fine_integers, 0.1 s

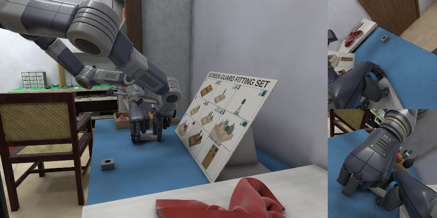R 554 -67 16, -3 6 -100, 10 99 6, 26, tips 15 26 124, 23 68 125, 6 66 125, -10 40 66, -21 39 60. L 466 -60 16, 4 5 -100, 8 99 6, 26, tips 15 -26 124, 24 -68 126, 6 -68 125, -10 -40 66, -21 -39 59. Base. Camera 363 -831 310, 27 94 -23, 96 -27 0
55450,-6699,1579,-1575,-31045,-904,2635,1495,2557,12406,2339,6753,12495,634,6630,12502,-994,4047,6585,-2142,3916,5961,46614,-5960,1622,1309,30982,833,2640,1510,-2617,12433,2420,-6761,12552,619,-6754,12533,-984,-4014,6589,-2132,-3926,5947,0,0,0

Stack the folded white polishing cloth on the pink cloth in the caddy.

55435,-6385,1491,-1579,-31000,-1085,917,1595,3957,12106,2239,6153,12395,634,6030,12301,-994,4047,6298,-2058,3916,5674,46656,-5559,1451,1308,30962,1139,762,1610,-4117,12033,2320,-5961,12352,619,-6054,12233,-984,-4015,6300,-2032,-3926,5647,0,2,1
